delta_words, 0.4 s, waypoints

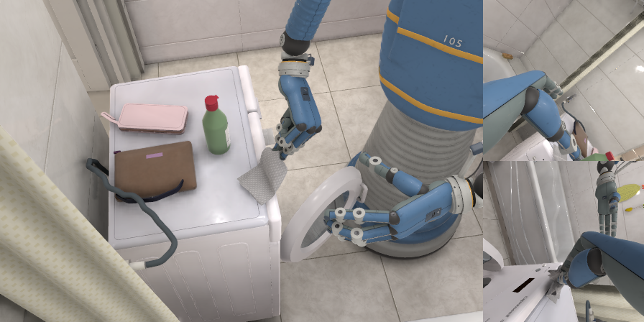R 43 1168 837, -51 79 -33, 54 0 -84, 0, tips 27 64 199, 30 88 202, 11 73 101, -19 69 90. L 193 989 589, -84 16 52, 53 -2 85, 154, tips 26 17 196, 37 -167 199, 7 -168 200, -22 -169 194. Camera 2214, -5 82 56, 100 7 0

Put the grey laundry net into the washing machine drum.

R right 31 down 126 away 94 cw 3t504539484i508459482m500500499r500500500 L right 0 tipaway 0
